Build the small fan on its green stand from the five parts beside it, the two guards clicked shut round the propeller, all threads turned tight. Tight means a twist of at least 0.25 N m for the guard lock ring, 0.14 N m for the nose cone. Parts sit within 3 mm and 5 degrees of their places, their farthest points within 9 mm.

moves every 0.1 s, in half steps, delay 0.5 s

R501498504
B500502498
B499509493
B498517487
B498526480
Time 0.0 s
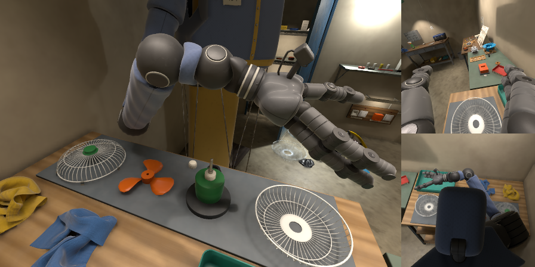C531 R569533316591527469462529413152t500408677i515590678m485590678e443581409

B498534474
B497541468
R503498501 B497548463
B497554459
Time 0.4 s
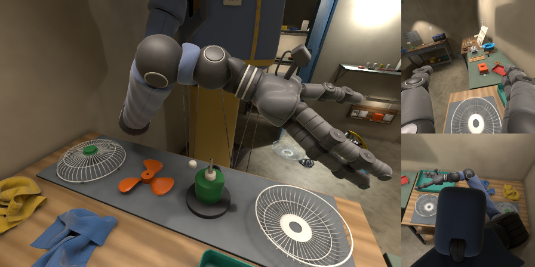C531 R569534316591527467460530413152t500408677i515590678m485590678e445581413

B497559455
B497563451
B497567448
B496568448
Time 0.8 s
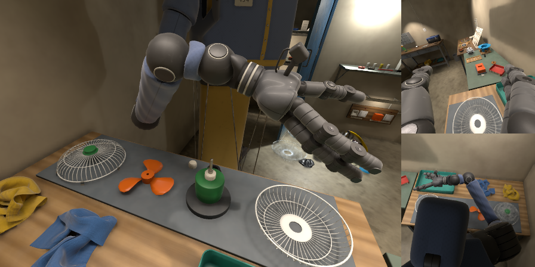C531 R569533319587527459452530418152t500408677i515590678m485590678e455581426

B496569447
B497569447
B497567448
B497565449
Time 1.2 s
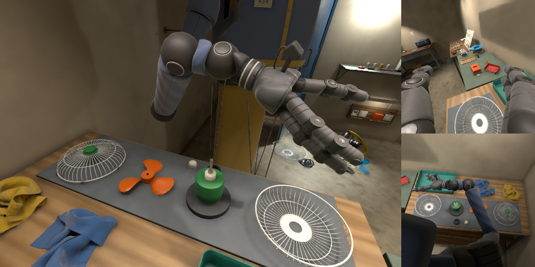C531 R569533322580527446440530426152t500408677i515590678m485590678e472581445

B497560454
B497557457
B497550461
B497543466
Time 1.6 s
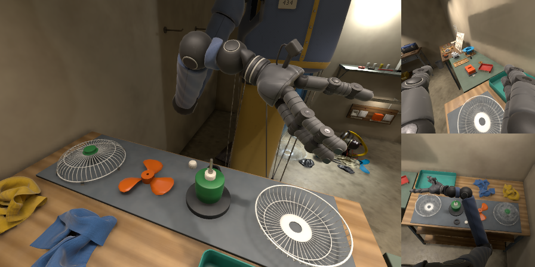C531 R570533326570527434429530436152t500408677i515590678m485590678e494581463

B497537471
B498529478
B499521484
B499512491
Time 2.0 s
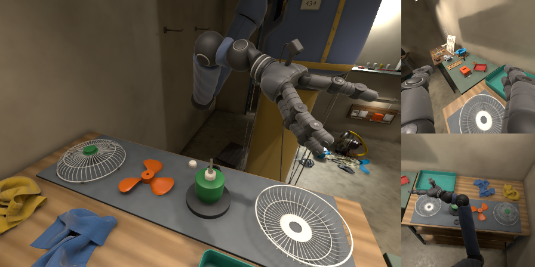C531 R571533329561527425421530446152t500408677i515590678m485590678e514581475

hold
hold
hold
hold
